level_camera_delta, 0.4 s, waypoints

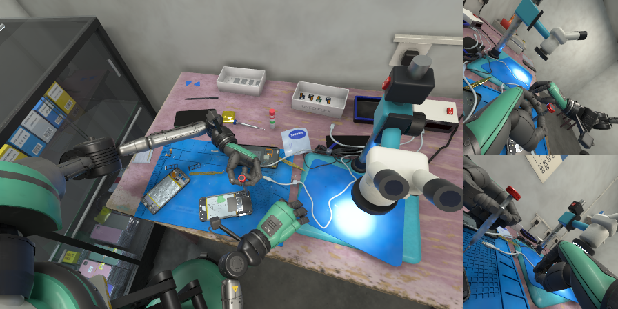R 61 646 214, 49 79 37, 56 -61 56, 0, tips 14 39 124, 22 48 125, 4 50 125, -12 51 122, -28 53 109. L -60 599 265, -11 14 -98, -99 -2 11, 0, tips 18 -37 106, 19 -54 107, 6 -46 62, -10 -43 56, -22 -42 51. Camera 694, -13 84 52, 99 15 0

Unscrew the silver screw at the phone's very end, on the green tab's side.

R500500500500500500501t501503499i501502500m500500500r500500500l500501500 L496500500500534501501t501485492i503515490m500500500r500500500l500500500
